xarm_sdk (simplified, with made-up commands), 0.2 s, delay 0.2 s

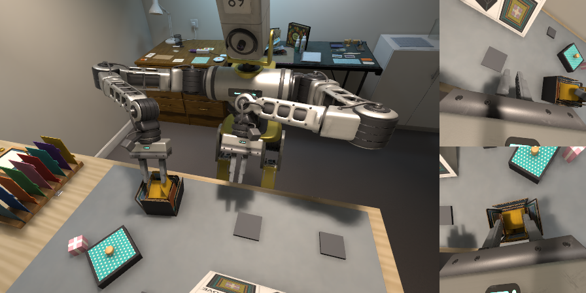R 437 -217 137, 41 8 -91, 18 -98 -1, 44. L 398 27 154, 62 -4 -78, 16 -97 17, 14. Base. Camera 771 114 634, -70 -24 -68, -26 96 -7
right.set_servo_cartesian([437.1, -217.4, 137.1, -179.4, -24.8, 9.9])
right.set_gripper_position(342)
left.set_servo_cartesian([397.8, 26.7, 154.2, 167.5, -36.8, 16.7])
left.set_gripper_position(108)
base.move(0.0, 0.0, 0.0)

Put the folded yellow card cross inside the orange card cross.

right.set_servo_cartesian([436.0, -215.6, 92.3, -179.4, -24.9, 10.0])
right.set_gripper_position(310)
left.set_servo_cartesian([397.9, 26.6, 154.2, 167.5, -36.8, 16.7])
base.move(-0.2, 0.0, 0.0)
